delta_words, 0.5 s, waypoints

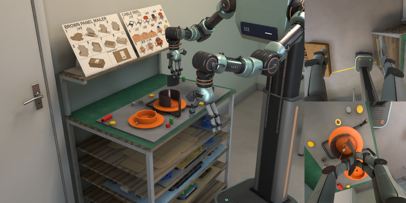R 106 622 1802, 2 100 -4, 57 -5 -82, 0, tips 0 -8 145, 12 7 146, -12 6 147. L 174 584 1140, 0 100 0, -53 0 85, 126, tips 0 75 145, 12 -74 147, -12 -74 147. Base. Camera 853, -1 40 92, 100 4 0

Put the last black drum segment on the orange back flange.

R right 26 down 90 near 14 ccw 15 tipright 1t500515493i500488495m500486493 L left 1 tipaway 0 B499500500
